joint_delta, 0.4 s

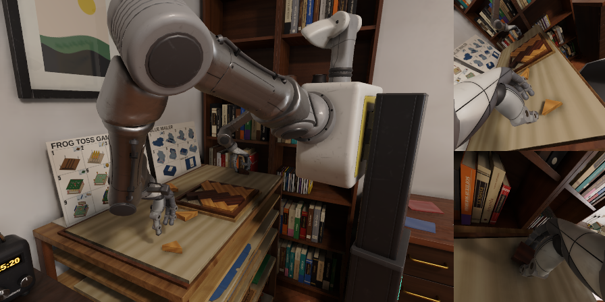R joints 90 37 -124 59 -77 86 -31, 653 -314 36, -2 -4 -100, -43 -90 4, 46, tips 13 19 134, 26 81 136, 7 81 136, -11 43 71. L joints 64 112 -115 119 -21 27 70, 364 431 91, 2 -3 -100, -45 89 -3, 36, tips 14 -24 134, 26 -77 135, 7 -76 135, -11 -44 71. Torso joints 774. Base. Camera -177 790 449, 63 -74 -22, -76 -65 1

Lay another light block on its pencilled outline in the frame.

R500499500499500500500481t501505499i500494500m500495500r500500500 L500500500500500500500501t500500500i500501500m500500500r500500499 B500500500
